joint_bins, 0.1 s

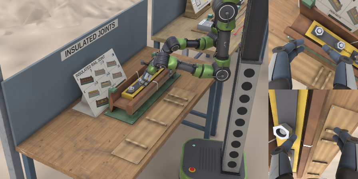R joints -37 -6 108 -25 -71 -140, 424 -14 142, 0 0 -100, -100 2 0, 101, tips 0 -56 148, 12 62 147, -12 62 146. L joints 10 -10 118 45 -82 80, 509 209 208, 51 1 -86, 12 -99 5, 49, tips 0 34 145, 12 -33 146, -12 -32 146. Torso joints 768. Base. Camera 203 2179 1415, 15 -83 -54, -98 -18 0

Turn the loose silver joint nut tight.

135 128 127 132 131 121 220 128 126 127 128 128 128 128 128 128 128 128 128 128 128 128 100 128 128 128 128 128 128 128 128 128 128 128 128 128
